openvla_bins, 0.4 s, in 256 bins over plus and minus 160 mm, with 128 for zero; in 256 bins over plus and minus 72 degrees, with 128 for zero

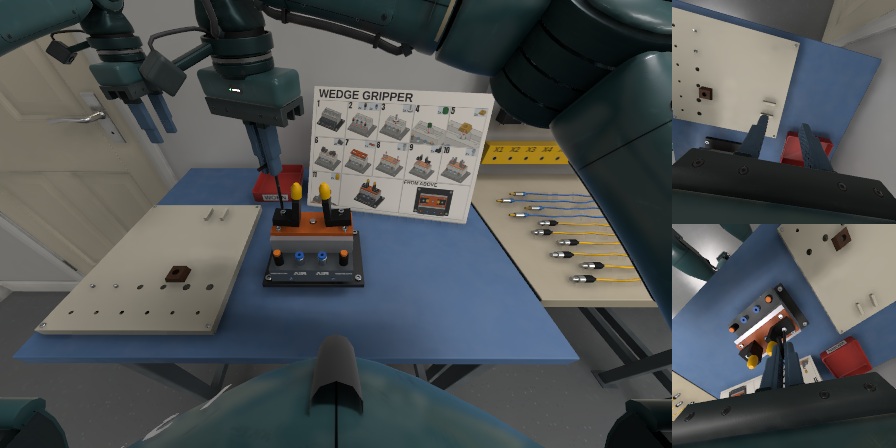R -98 -89 336, 2 69 72, -91 -29 30, 4. L -359 -191 464, 0 73 68, 0 -68 73, 43. Base. Head 0 43. Camera 1245, 0 -73 -68

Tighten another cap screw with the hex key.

131 128 128 128 81 84 0 128 128 128 128 128 128 101 128 128 128 128 128
